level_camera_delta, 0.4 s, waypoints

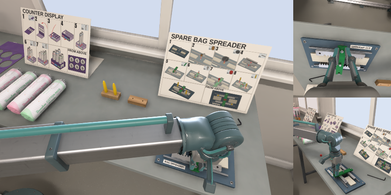R 178 558 192, 0 100 0, -99 0 15, 17. Base. Camera 617, 1 75 66, 100 -2 0

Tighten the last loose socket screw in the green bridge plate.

R500500501500380500500 B500500500
